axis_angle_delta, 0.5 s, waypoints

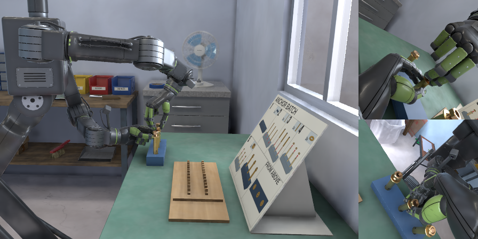R 420 -55 117, -3 0 -100, -97 -23 3, 11, tips 15 33 124, 24 61 126, 6 58 125, -10 42 56, -22 42 51. L 413 -53 80, 89 -44 -14, -44 -90 0, 12, tips 15 -33 124, 23 -60 125, 6 -59 125, -10 -43 56, -22 -42 51. Base. Camera 186 -1312 441, 24 94 -23, 97 -24 2

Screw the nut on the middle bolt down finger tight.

right position: 0.0 -0.4 0.0; rotation: -0.03 0.00 -1.00 59.6; gripper: 0.1; thumb: 0.3 1.9 -0.7; index: -0.2 -1.2 -0.4; middle: -0.1 -0.8 -0.4; ring: 0.0 0.0 0.0; little: 0.0 0.0 0.0
left position: 0.0 0.0 -0.2; rotation: 0.76 0.65 -0.02 0.3; gripper: 0.0; thumb: -0.2 -1.7 -0.6; index: -0.1 0.8 -0.3; middle: -0.1 1.1 -0.5; ring: 0.0 0.0 0.0; little: 0.1 0.0 0.0
base: 0.0 0.0 0.0
